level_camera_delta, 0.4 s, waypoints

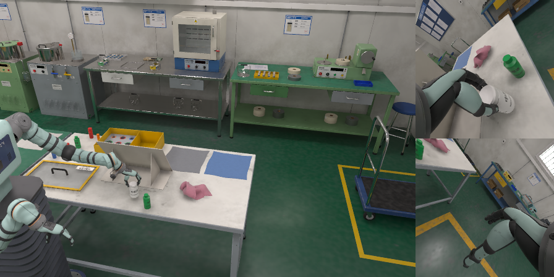R -587 997 888, 0 100 0, 100 0 -3, 81, tips 13 -10 103, 18 89 104, 3 90 105. L -415 1122 1414, 1 100 0, -95 1 -32, 38, tips 13 -13 104, 17 -65 105, 3 -64 105. Base. Camera 1232, 0 50 87, 100 -1 0

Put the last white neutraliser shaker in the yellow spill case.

R499499501500500500500 L415498533500500500485t502481496i500514497m500507498 B500500500
